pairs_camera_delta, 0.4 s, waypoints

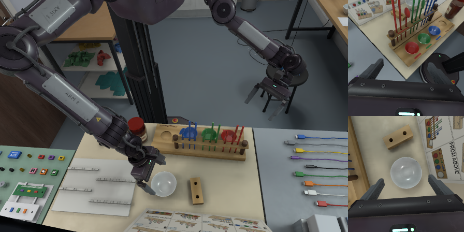R -61 223 772, 37 66 65, -29 75 -59, 110. L 348 -28 859, -51 80 32, -58 -60 55, 110. Base. Camera 831, -9 -63 -77

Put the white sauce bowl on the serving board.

R: position x=+21 y=+40 z=+40 rotation rx=+0.4 ry=+0.2 rz=-0.1 | L: position x=+0 y=+0 z=+0
